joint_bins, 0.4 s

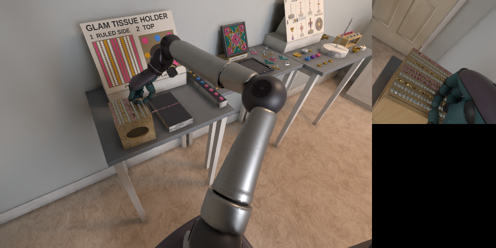R joints 58 53 77 71 -10 77 -73, 567 -47 133, 2 10 -99, 20 97 11, 0, tips 18 38 106, 19 54 108, 7 43 70, -10 40 63, -21 39 57. Torso joints 490. Base. Camera 11 109 578, 59 -38 -71, -54 -84 0

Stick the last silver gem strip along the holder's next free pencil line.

128 128 127 131 128 124 129 0 128 128 128 128 128 128 128 128 128 128 128 128 128 128 128 128 128 128 128
